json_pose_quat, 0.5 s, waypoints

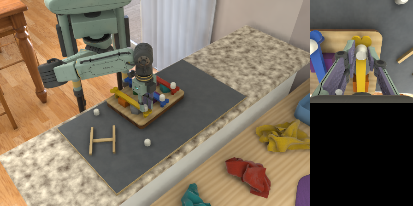R 618 125 105, 0 0 -100, 52 -86 0, 22. Base. Camera 1500 -88 954, -71 20 -68, 28 96 0
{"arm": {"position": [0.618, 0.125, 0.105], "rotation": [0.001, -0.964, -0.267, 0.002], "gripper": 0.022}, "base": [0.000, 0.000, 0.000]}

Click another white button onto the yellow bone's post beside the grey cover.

{"arm": {"position": [0.618, 0.125, 0.107], "rotation": [0.000, -0.964, -0.266, 0.001], "gripper": 0.036}, "base": [-0.001, 0.000, 0.000]}
